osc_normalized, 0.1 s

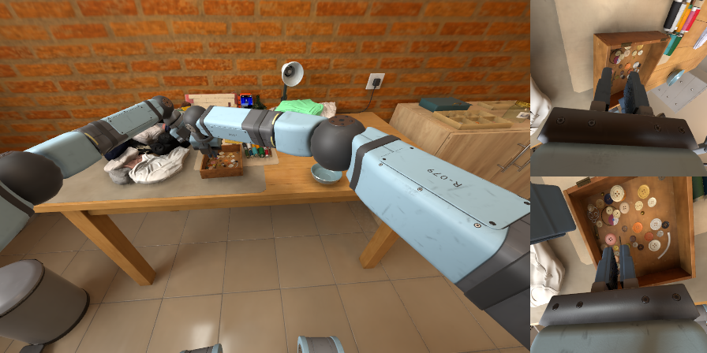R 765 146 74, 42 -4 -91, -8 -100 0, 8. L 833 201 82, 3 -59 -81, 4 -81 59, 21. Camera 152 -6 453, 77 -6 -64, -7 -100 0

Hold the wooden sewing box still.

[0.000, 0.000, 0.000, 0.000, 0.000, 0.000, 0.81, 0.000, 0.000, 0.000, 0.000, 0.000, 0.000, 0.55]
